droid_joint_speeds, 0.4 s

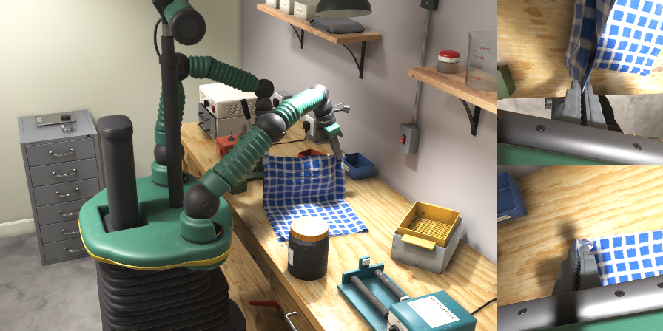R joints -10 50 39 49 -44 73 45, 661 39 1096, 37 -3 -93, -8 -100 0, 5. L joints 10 2 21 112 10 66 -3, 390 91 1094, -3 -17 -99, -18 -97 17, 3. Torso joints 636. Base. Camera -355 -1656 1964, 33 84 -42, 93 -36 0

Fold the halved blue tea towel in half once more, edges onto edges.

[0.23, 0.04, 0.03, -0.05, 0.17, 0.13, -0.23, 1.00, -0.28, 0.13, 0.20, -0.12, -0.20, -0.06, 0.55, 1.00, 0.000, 0.000, 0.000, 0.000]
